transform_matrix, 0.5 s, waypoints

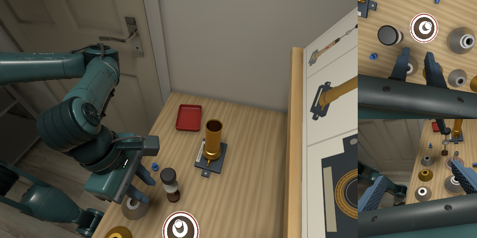R 443 -90 281, -22 88 -41, 97 26 3, 110. L 481 204 190, 33 2 -94, 6 -100 0, 26. Base. Camera 625 95 591, -28 58 -77, 94 35 -7
right matrix: -0.136 0.966 -0.221 0.443 0.389 0.257 0.885 -0.090 0.911 0.035 -0.411 0.281; gripper: 0.110
left matrix: 0.943 0.061 0.328 0.481 0.057 -0.998 0.024 0.204 0.329 -0.004 -0.944 0.190; gripper: 0.026
base: 0.000 0.000 0.000

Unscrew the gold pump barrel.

right matrix: -0.137 0.966 -0.220 0.443 0.389 0.257 0.885 -0.090 0.911 0.035 -0.411 0.281
left matrix: 0.944 -0.127 0.306 0.486 -0.140 -0.990 0.020 0.219 0.300 -0.062 -0.952 0.218; gripper: 0.060
